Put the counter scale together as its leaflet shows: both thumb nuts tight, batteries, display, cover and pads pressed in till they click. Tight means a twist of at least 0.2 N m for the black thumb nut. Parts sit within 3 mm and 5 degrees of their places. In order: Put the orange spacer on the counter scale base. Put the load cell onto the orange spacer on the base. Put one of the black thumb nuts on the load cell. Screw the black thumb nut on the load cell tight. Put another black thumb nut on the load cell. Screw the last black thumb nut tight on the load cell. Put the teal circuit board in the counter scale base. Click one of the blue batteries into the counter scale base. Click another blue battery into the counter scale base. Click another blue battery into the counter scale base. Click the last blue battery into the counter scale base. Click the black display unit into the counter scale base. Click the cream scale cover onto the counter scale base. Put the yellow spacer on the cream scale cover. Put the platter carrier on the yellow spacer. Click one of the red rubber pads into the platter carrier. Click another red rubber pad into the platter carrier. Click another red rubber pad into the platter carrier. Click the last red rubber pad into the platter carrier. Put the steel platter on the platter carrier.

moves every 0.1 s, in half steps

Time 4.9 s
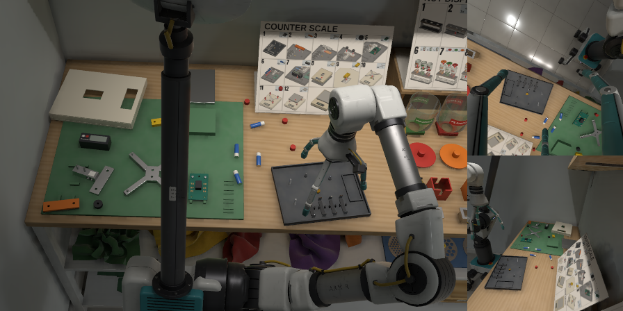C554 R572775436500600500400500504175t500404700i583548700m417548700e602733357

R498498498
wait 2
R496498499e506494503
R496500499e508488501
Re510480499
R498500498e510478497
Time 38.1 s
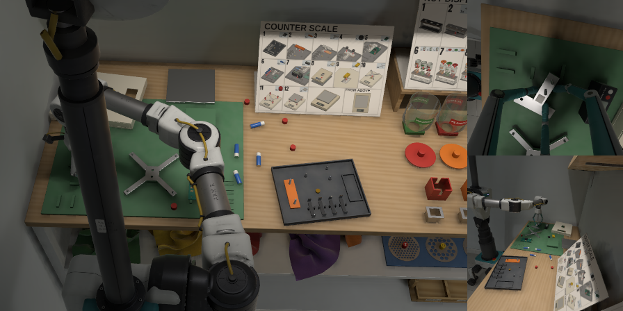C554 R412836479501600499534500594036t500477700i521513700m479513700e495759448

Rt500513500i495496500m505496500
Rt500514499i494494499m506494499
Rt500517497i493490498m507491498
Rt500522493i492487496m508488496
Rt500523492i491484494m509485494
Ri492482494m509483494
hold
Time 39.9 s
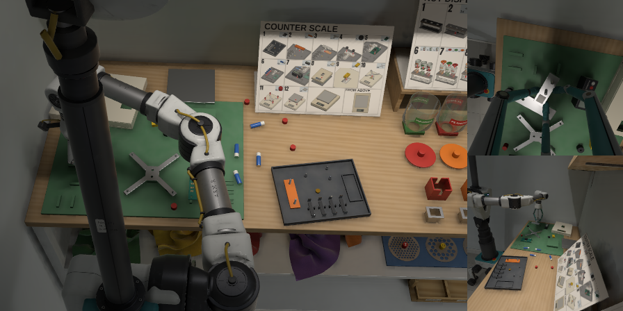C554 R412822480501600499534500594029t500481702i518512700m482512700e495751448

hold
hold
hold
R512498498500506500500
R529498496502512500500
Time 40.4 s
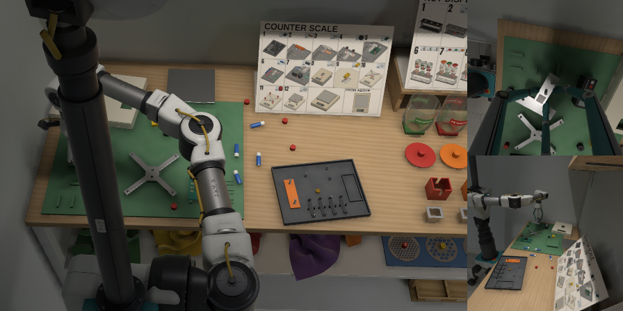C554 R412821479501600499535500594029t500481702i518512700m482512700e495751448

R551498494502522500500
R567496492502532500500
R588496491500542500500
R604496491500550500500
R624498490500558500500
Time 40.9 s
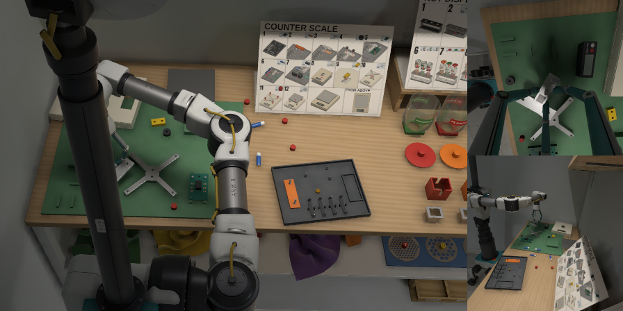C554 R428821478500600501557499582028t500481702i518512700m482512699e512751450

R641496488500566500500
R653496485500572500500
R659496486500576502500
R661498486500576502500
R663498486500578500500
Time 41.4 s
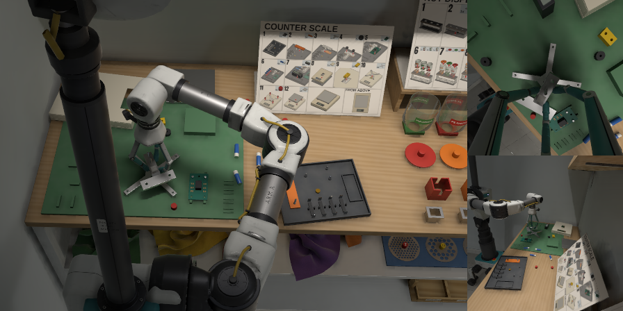C554 R464821476499600502593500536028t500481702i518512700m483512699e545752445

R661496486500578500500
R661496484500578500500
R661496484500578500500
R661496486500578500500
R661496486500576502500e613498402
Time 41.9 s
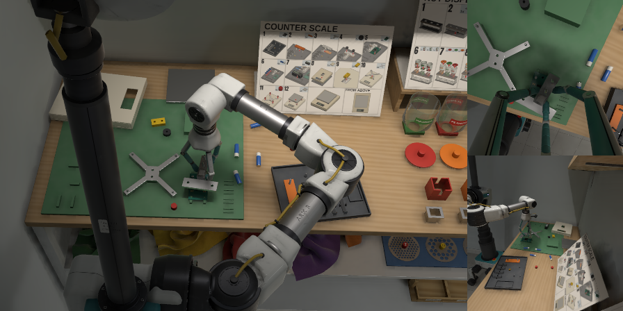C554 R500821474499600503597502478028t500481702i518512699m483512699e575753429

R661496486500576502500e606496395
R663496484500576502500
R663496486500578502500
R661496486500578502500
R659496486502576502500
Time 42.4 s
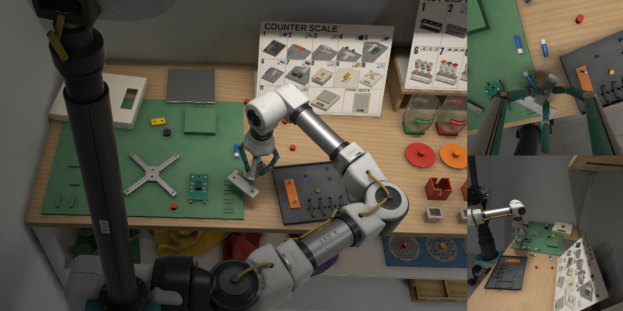C554 R536821472498600504569504427028t500481702i518512699m483512699e596753406

R653496485502572502500
R643494488500568502500
R624494490500560502500
R606498491500552500500
R586506491500542500500
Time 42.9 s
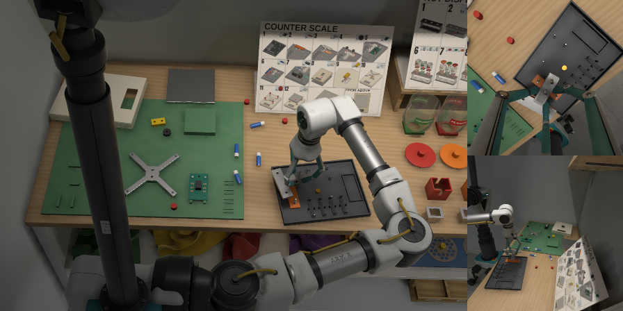C554 R563821470498600505531505405028t500481702i518512699m483512699e605753387

R567514492500532500500
R543526495500522500500
R523532497
R506526497
hold
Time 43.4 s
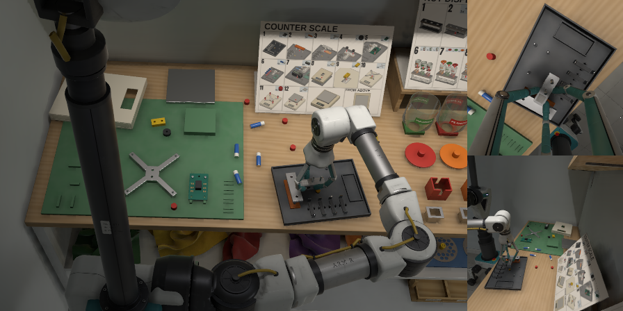C554 R573827469499600505516505401028t500481702i518512699m483512699e607755383

R498500498
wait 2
R499498496502502500500
R497502496504504502500
R497506496
R496508498
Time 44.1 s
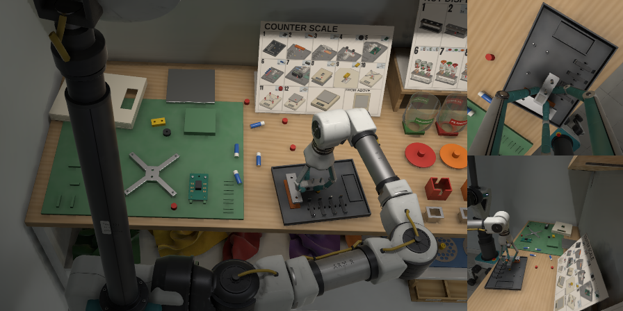C554 R573828469498600506514507401028t500481702i518512699m483512699e607755381

R498506498
R498502498
hold
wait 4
R496494499
hold
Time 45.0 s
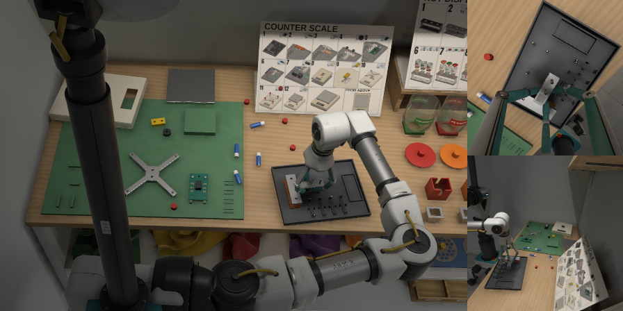C554 R573829469498600506514507401028t500481702i518512699m483512699e607755381

hold
R496506498e500498500
R498516498e500500500
R498522498
R498522498
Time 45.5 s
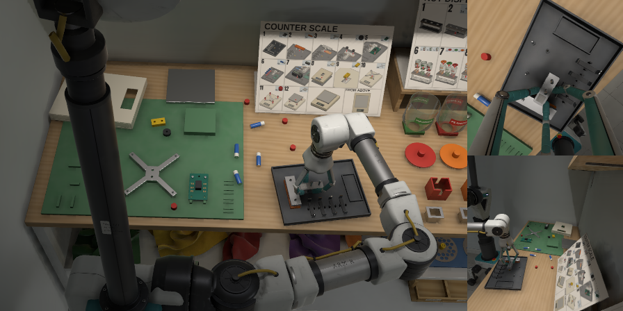C554 R573832469498600506514507401028t500481702i518512699m483512699e607755381

R498514498
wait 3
Rt500504499i500499500m500499500
Rt500499500i500500501m500500501
Ri501500500m499500500
Rt500499500i501500500m499500500
Rt500499499i502500499m498500499
Rt500498500i503501500m497501500
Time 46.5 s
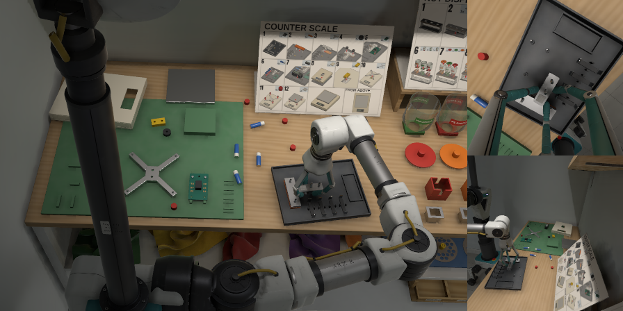C554 R573834469498600506514507401033t500478702i519514699m481514699e607756381

Rt500490499i509503500m491503500
R496498498t500491498i509503500m490503500
Rt500496498i505502500m494501500
Rt500501499i500499500m499499500
R498492500i498498500m502498500
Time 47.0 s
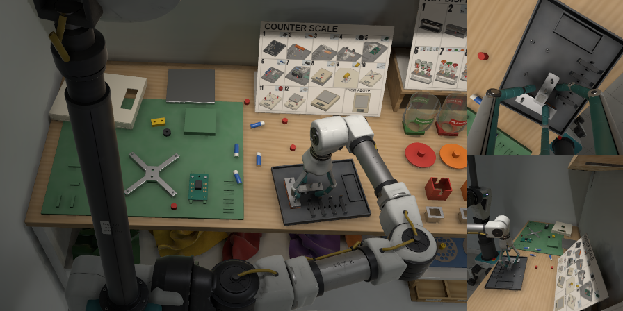C554 R573834469498600506514507401049t500470700i527516700m472516699e607756381

R498482500i497498500m503498500
R498468500t500501500
R498454498
R499446496m501499500
R498448498
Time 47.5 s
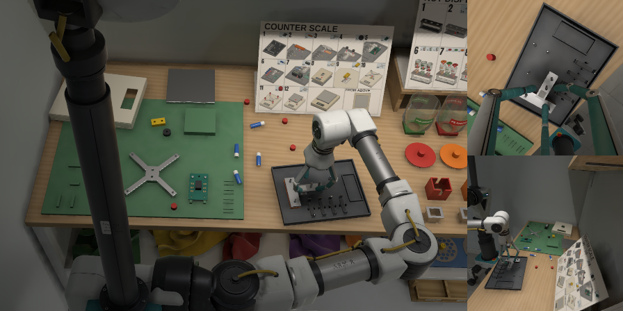C554 R573826469498600507514507401044t500471700i525514700m475514699e607754381

R496460498
hold
R498490498
hold
hold
hold
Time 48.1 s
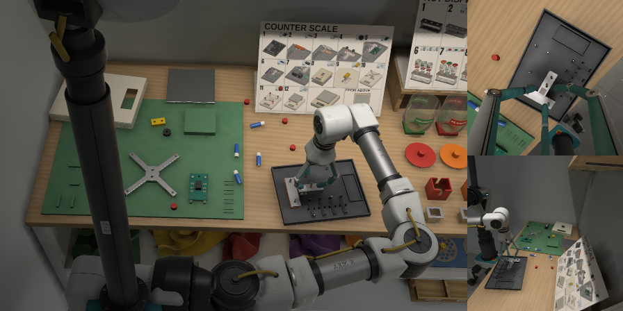C554 R573823469498600506514507401044t500471700i525514700m475514699e607754381

R490488497500498500500t500503499i498499499m502499499
R482480496500496500500t500508498i492495498m508495498
R462480495500492500500t500502500i498499500m502499500
R440486492500486498500t500504499i496497499m504498499
R414494491500478498500t500498501i502501501m498502501e490496531
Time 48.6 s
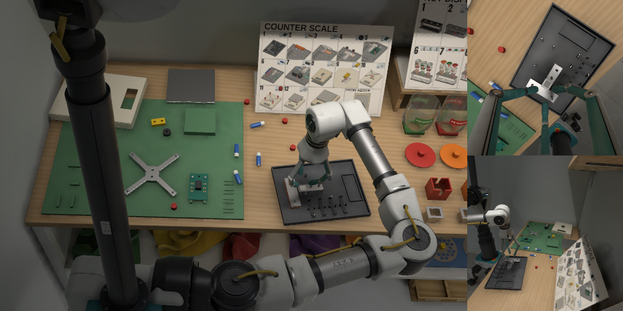C554 R566820468498600506520507402032t500477699i520511698m481511698e607753383

R393496488500472498500m498501501
R369498487498466498500
R351498485498462498500t500499500
R337498483498458498500
R333498483498456498500e449500596
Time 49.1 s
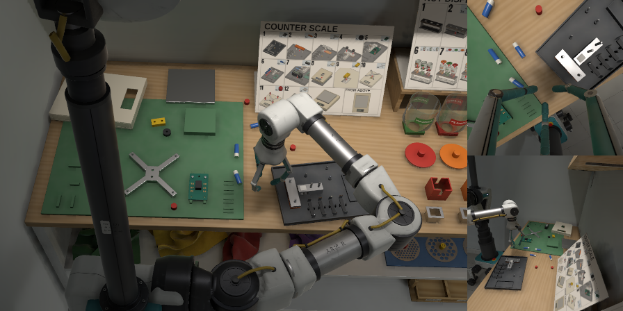C554 R536820465498600505546505411037t500475700i522512699m478512699e601753397

R333496481498456498500e441496601
R333496483498456498500
R333498481498456498500
R333498483498456498500
R333498481498456498500
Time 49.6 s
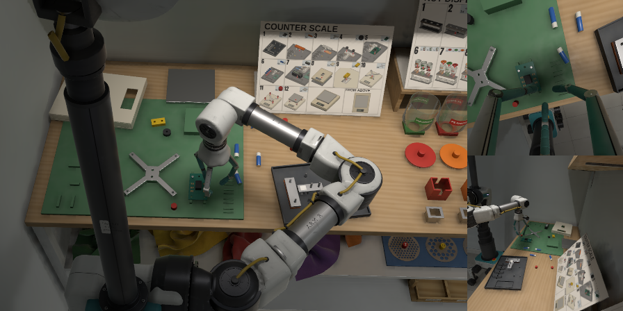C554 R500820462499600503573503431037t500475700i522512699m478512699e584753421

R333498481498458500500e383498598
R333498481500458500500
R333498483500456500500
R333498483500456500500
R335498483498456500500
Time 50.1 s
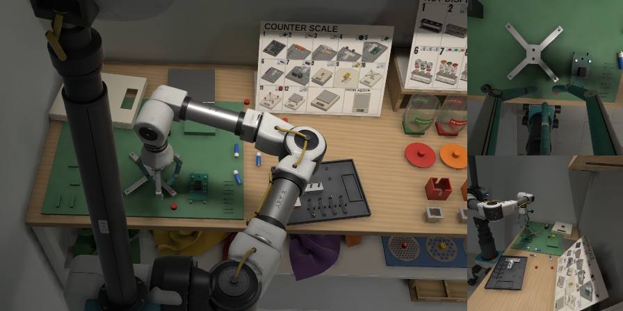C554 R464820458500600502591501458037t500475700i522512699m478512699e554752442

R335498481498458500500
R337498481498458500500
R349498483500460500500
R365500485500464500500
R391510486500470500500
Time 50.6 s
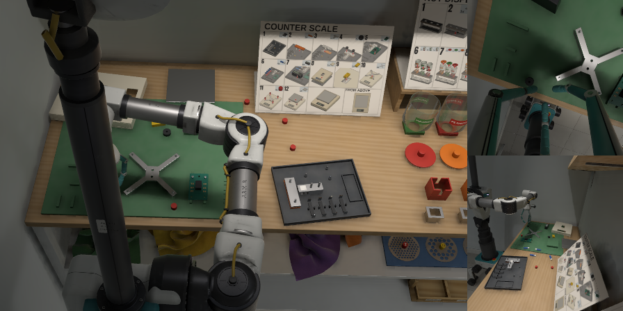C554 R431820454501600500599499487037t500475700i522512699m478512699e522752450

R415522489500478502500
R444534493500486502500
R470538496
R488528497
R496514498
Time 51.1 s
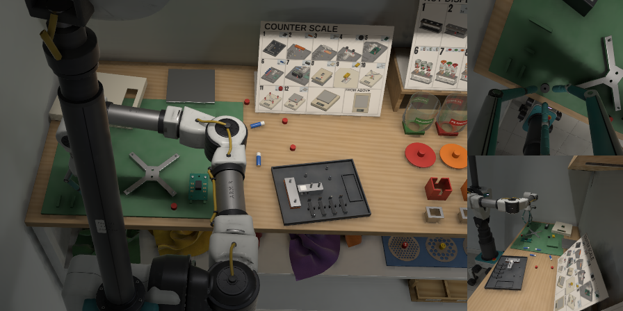C554 R422827453500600500600500496037t500475700i522512699m478512699e510756450

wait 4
R498500498
hold
hold
R498514500
R498530498502498500500
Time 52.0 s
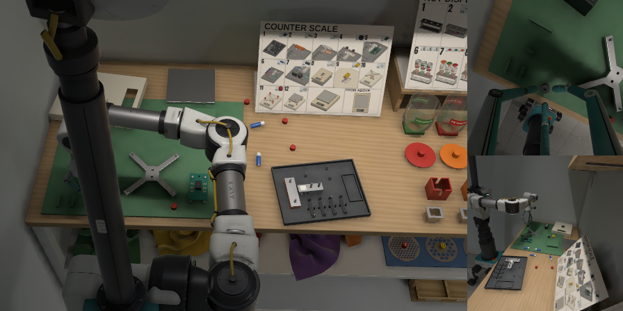C554 R422828453500600500600500496037t500475700i522512699m478512699e511756450

R500544498
R500544498
R500536498
R498526500
R498514498
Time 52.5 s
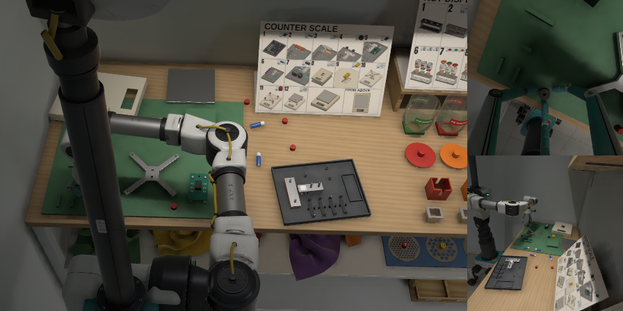C554 R422837453500600501600500496037t500475700i522512699m478512699e511761450

R498506498
hold
hold
hold
Rt500506500i496498500m505497500
Rt500511500i491495500m509495500
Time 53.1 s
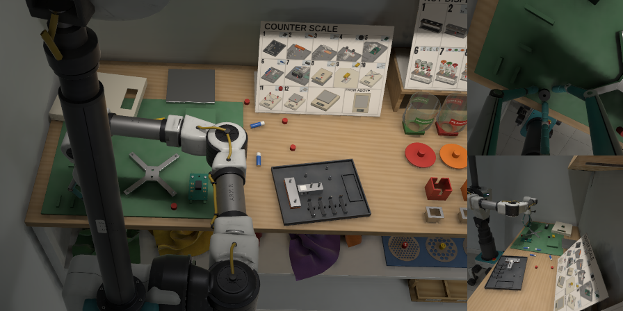C554 R422838453500600501600500496031t500479700i519511699m481511699e511761450

Rt500506498i492496498m508495498
Rt500501500i499500500m501500500
Rt500507499i493496498m508496498
Rt500517495i480489493m521489492
Rt500526490i468482485m532481485
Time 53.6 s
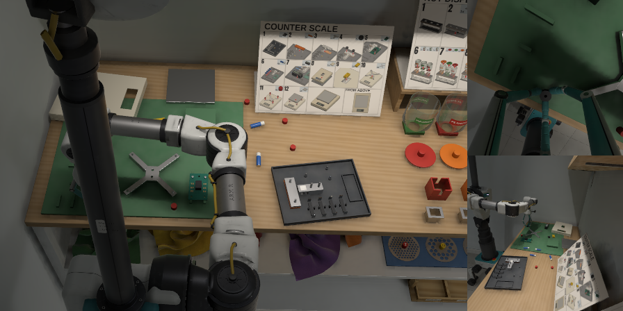C554 R422838453500600501600500496019t500486699i514508699m486509699e511761450

Rt500525490i468482485m533480484
R498494498t500522491i470483485m532480484
R498488498t500521492i470485486m530481485
R496474498t500520492m529481486
R496462498m530480485
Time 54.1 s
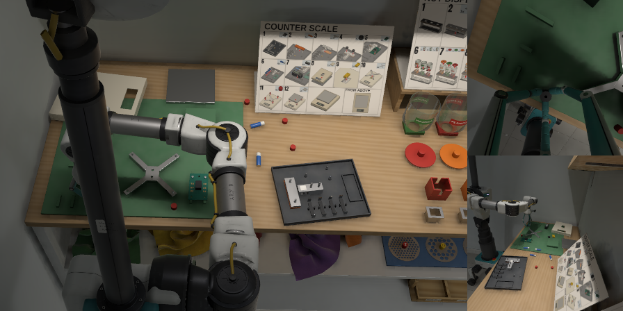C554 R422835453500600501600500496018t500486698i513508699m485509699e511760450

R496452498
R498450498500500498500t500521492i470485486m532480484
R500458498
R498476498
hold
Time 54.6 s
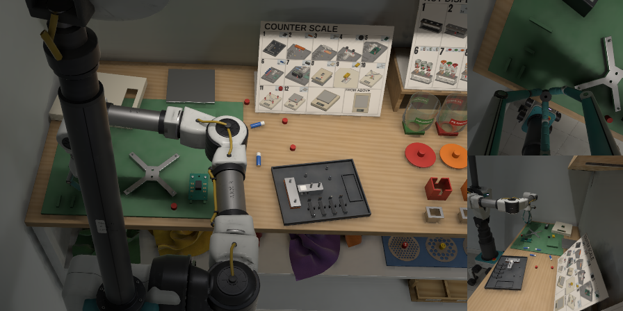C554 R422827453500600501600500496018t500486698i513508699m485509699e511756450

hold
Ri469485486m531481485
hold
R500488498
R500470498
R512460500500496500500
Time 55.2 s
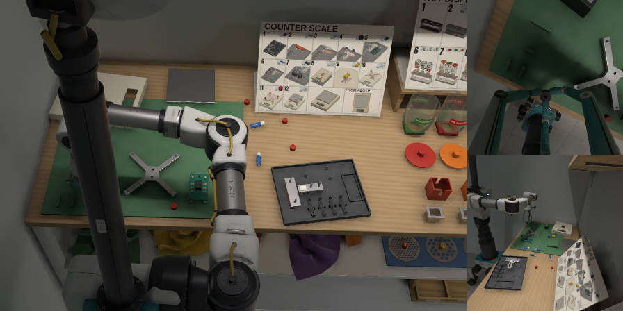C554 R422825453500600501600500496018t500487698i513508699m485509699e511755450

R528462500500490500500
R554474501500482500500i470486486m531482485
R578486502500476500500
R605494501498468500500
R627498502498460500500
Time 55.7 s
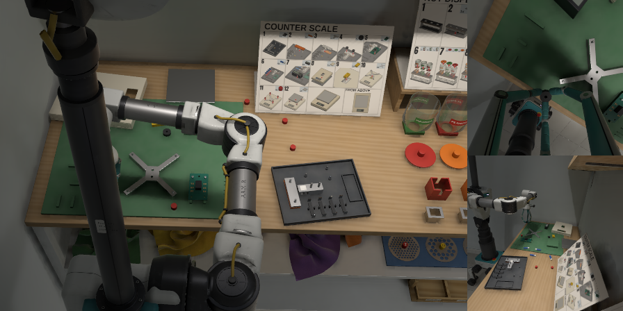C554 R432820454500600501600500508018t500487698i513508698m485509699e524752450

R643498502498454498500
R655498504500452498500
R659498504500450498500
R661498504498450498500t500520493i469486486m532482485
R661498502498448498500e649498422
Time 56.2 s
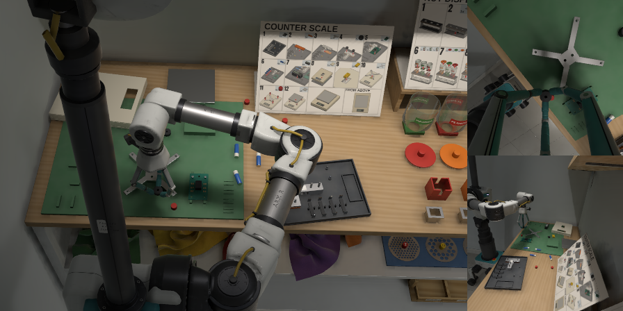C554 R468820455500600501589500545018t500487698i513508699m485509699e556753441

R661496502498448498500
R663496503500448500500
R663496505498448498500
R663498505498448498500
R661498504498448498500t500519493i470487486
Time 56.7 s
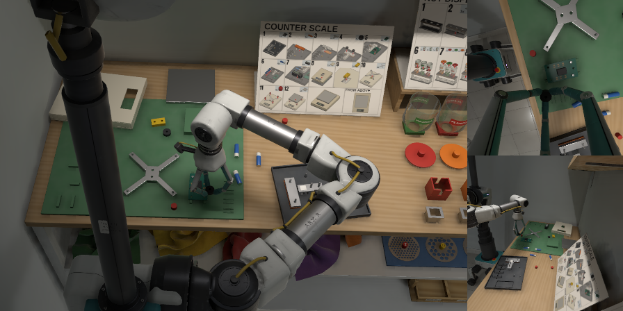C554 R504820457500600500565500576018t500487698i513508699m485509699e585753420

R661498502500448498500
R661498502500448498500e582496377
R659498504500448498500e567494386
R655496504500450498500e554494394
R645498504500454498500i469487486m533483484
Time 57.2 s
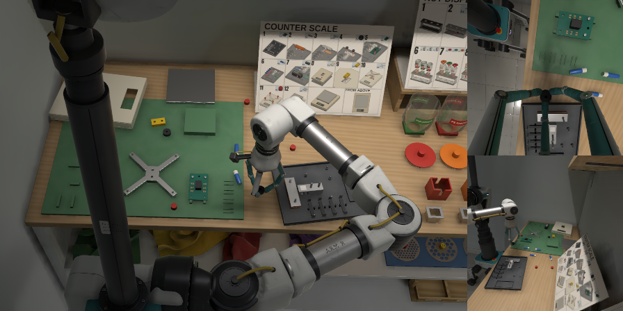C554 R540820458499600500532500595018t500487698i513509698m485509699e602753395

R627498502500460498500
R603506501500466498500
R579524500500474498500
R552538501500482498500
R528546500
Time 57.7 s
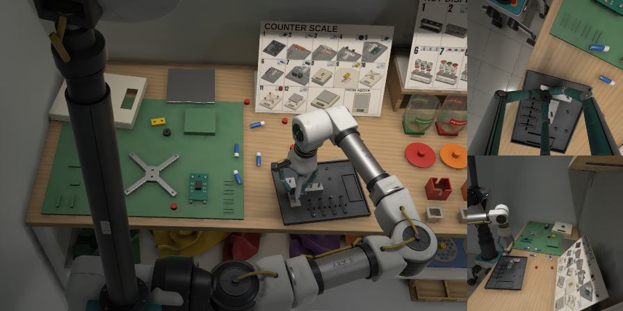C554 R562824459500600500508500600018t500487698i513509698m485509699e607754382

R510538499
hold
R498506500
hold
hold
hold
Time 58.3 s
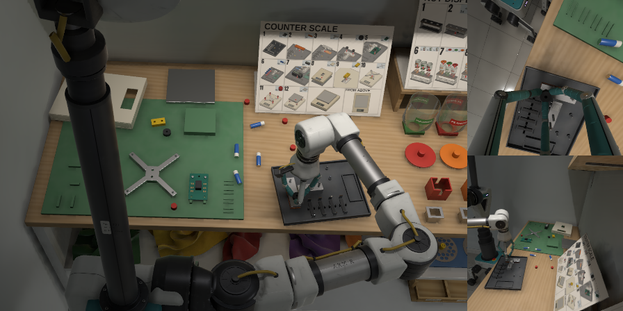C554 R564829459500600500507500600018t500487698i513509698m485509699e607755381

Rt499519494m534483484
R496496498
hold
R496496498t499518494m533484484
Rt499517494i470488487m532484485
Rt499516494i471489487m531485485
hold
Rt499515495i472489488m530485486
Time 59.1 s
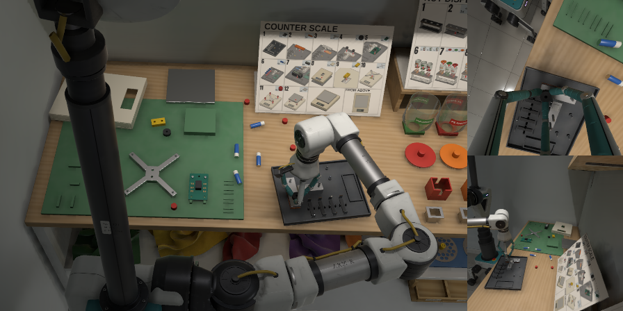C554 R564829459500600500507500600018t500487698i513509699m485509699e607755381

R498500498500498502500t499515495m531485486
R498504498t499516495
R498510498t499515495
R498512498
R498508498
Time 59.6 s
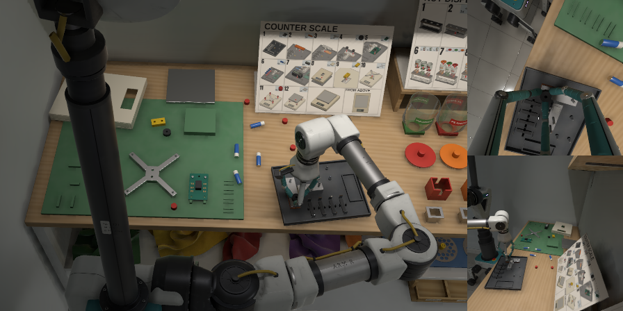C554 R564831459499600500506500600018t500486698i513509699m485509699e607755381

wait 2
Rt499514495i473490489m530486486
hold
R498500498
R498506498
R498512498500508500500t499515495i472489488m531486485
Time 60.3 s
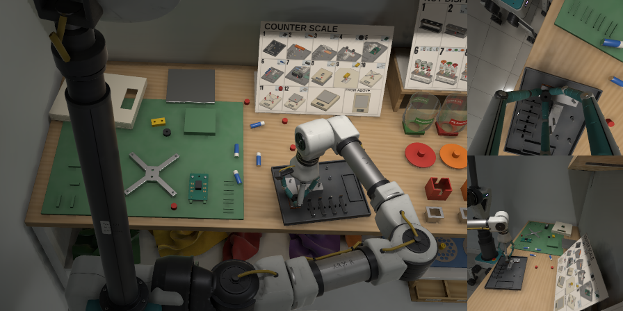C554 R564832459499600500506500600018t500486698i513509699m485509699e607755381

R496510499500548500500
R496506499498594500500
R494500501498628500500e500498502
R496500501498640500500t499516495i470489487m532483485
R496500503500644498500t499516495i469489487
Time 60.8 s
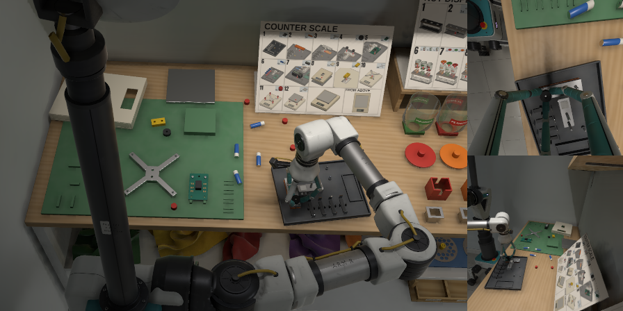C554 R563833459499600500566501575018t500487698i513508699m486510698e607755382

R496500503500646498500t499516495
R498500504500646500500t499516494
R499500504500644500500t499516494i470490487e500496502
R499500504500644500500t499515495
R500500502500644500500
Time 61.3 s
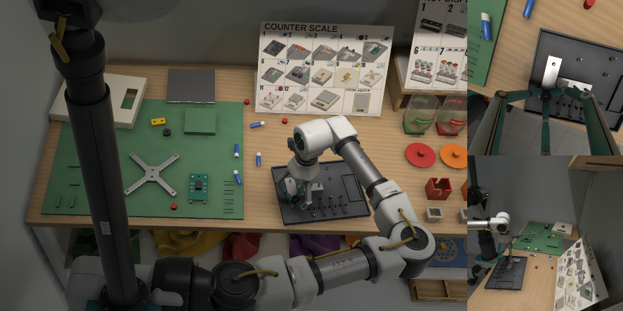C554 R563833460500600500597500477018t500487698i513508698m485510699e607755383

R502500502500646500500t499516495
R502500502500646500500t499515495
R502500500500646500500
R502500500500644500500
R504500499500644500500
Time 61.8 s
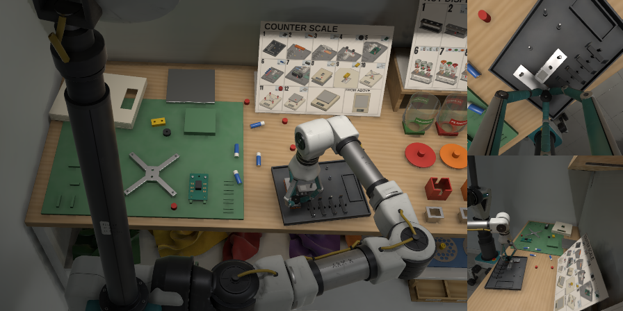C554 R564833460499600500535500406018t500487698i513509698m486510699e607756382

R502500498498644500500t499514495i470490487m531483485e500498498
R502500496498646500500
R502500496498646498500
R501500496500646498500t499515495
R501500496500644498500
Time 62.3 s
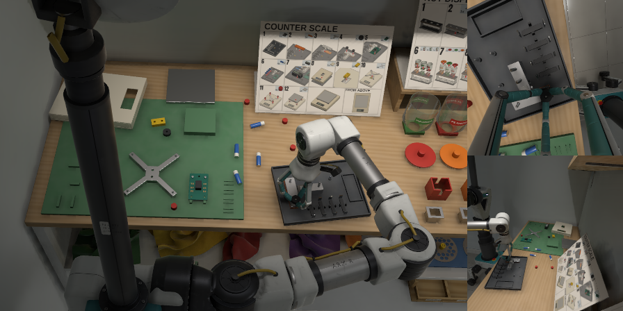C554 R565833460499600499433499426018t500487698i513509698m485510698e607756382

R499500494500644500500
R499500494500644500500e503494492
R499500496500644500500
R497498496498638500500
R499500496498598500500t499515495i470491487m532483485
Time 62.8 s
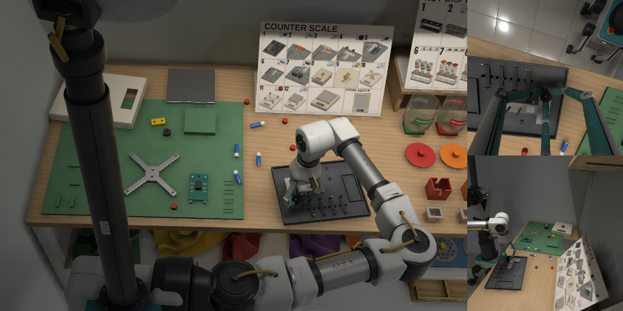C554 R564833459499600500406499534018t500487698i513509698m486510698e607755381

R498500498t499515495
R498498498500516500500t499515495
Rt499514495
Rt499514495
Rt499511497i477492492m524487490
Rt500504499i492498498m508495497
Rt500499500i501500500m499500500
Rt500499500i501501500m499501500
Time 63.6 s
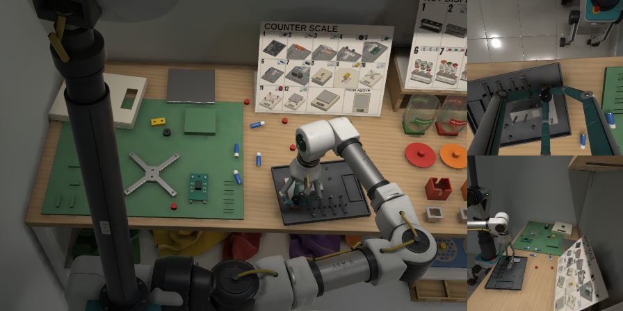C554 R564833459499600500416499554022t500485699i515510699m483511699e607756381

Rt500498500i501501500m499501500
Ri501501500
R498498500500492500500
R496488501500454498500
R494478503500408498500
R494474503502376498500t500498500
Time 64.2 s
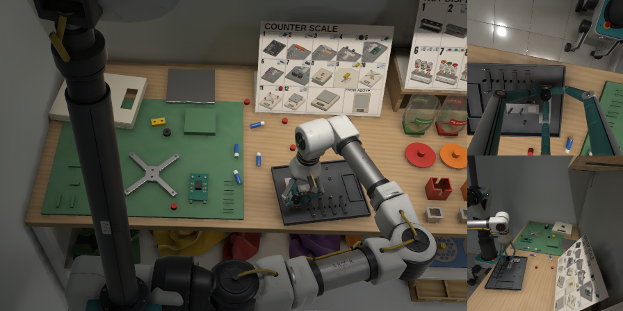C554 R564832460500600500403500523025t500483699i516511699m483512699e607756382

R496480501500364500500t500498500m501499500
R498488500500362500500
R498494498500360500500t500498500i501500500m500499500e500494500
R498496498500360500500
R496496498500360500500m499500501
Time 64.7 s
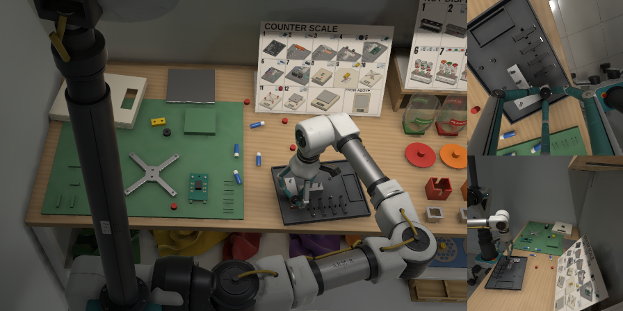C554 R564830460500600500431500428027t500480699i517511699m483510699e607755382

R496496498500360500500t500499501
R498498498500360500500i501500500m499500500
R498498498500360500500
R498498498502360500500
R498498500500360500500e500496500
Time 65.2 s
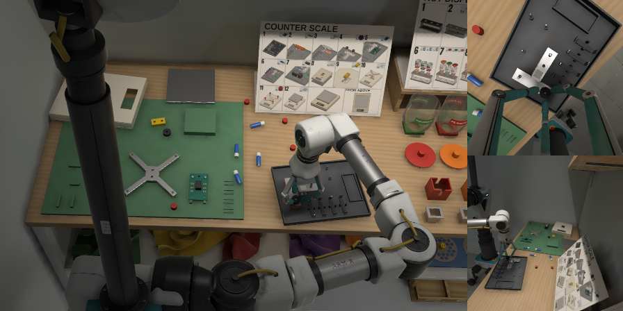C554 R564830460500600500529500404028t500479700i518511699m482511699e607755382

R498496498500362500500
R498496500500362500500
R498496498500360500500
R498498498500360500500
R498496498500360500500
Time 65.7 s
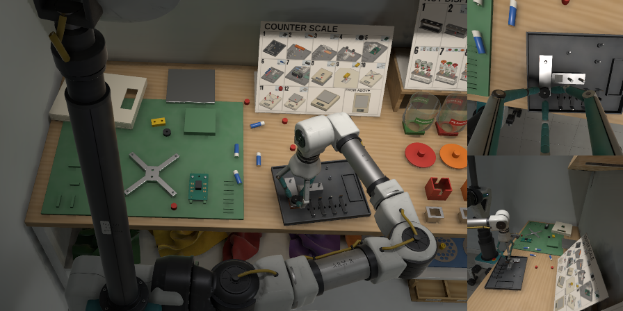C554 R564830460500600500594500467028t500479700i518511699m482511699e607755382

R496498498500360500500
R498498498500360502500e500496498
R498498498500360502500
R498496500500360500500
R498500500500360500500
